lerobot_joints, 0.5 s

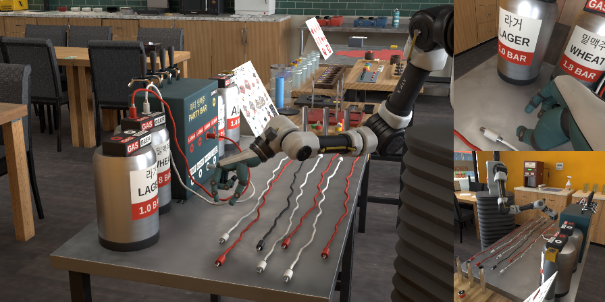R joints -5 27 106 7 -50 59, 484 -370 89, 38 26 -89, 77 -61 15, 11, tips 15 28 125, 16 66 125, 6 43 74, -10 40 66, -21 39 59. Torso joints 360. Base. Camera 1082 824 630, -43 -85 -30, -89 45 0
{"j1.pos": -4.8, "j2.pos": 27.2, "j3.pos": 106.3, "j4.pos": 7.3, "j5.pos": -49.5, "j6.pos": 59.0, "grip.pos": 12, "thumb_x.pos": 15.3, "thumb_y.pos": 28.1, "thumb_z.pos": 124.6, "index_x.pos": 15.5, "index_y.pos": 65.7, "index_z.pos": 125.2, "middle_x.pos": 6.2, "middle_y.pos": 43.4, "middle_z.pos": 74.4, "ring_x.pos": -9.6, "ring_y.pos": 40.0, "ring_z.pos": 65.7, "little_x.pos": -21.2, "little_y.pos": 38.9, "little_z.pos": 59.5, "t1.pos": 360.0, "forward.pos": 0.0, "left.pos": 0.0, "turn_left.pos": 0.0}

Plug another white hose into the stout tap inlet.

{"j1.pos": -8.2, "j2.pos": 26.6, "j3.pos": 101.7, "j4.pos": 13.0, "j5.pos": -41.6, "j6.pos": 68.7, "grip.pos": 12, "thumb_x.pos": 15.6, "thumb_y.pos": 27.8, "thumb_z.pos": 124.6, "index_x.pos": 15.4, "index_y.pos": 65.7, "index_z.pos": 125.1, "middle_x.pos": 6.2, "middle_y.pos": 43.5, "middle_z.pos": 74.6, "ring_x.pos": -9.6, "ring_y.pos": 39.9, "ring_z.pos": 65.7, "little_x.pos": -20.6, "little_y.pos": 39.1, "little_z.pos": 59.3, "t1.pos": 360.0, "forward.pos": 0.0, "left.pos": -0.1, "turn_left.pos": 0.0}
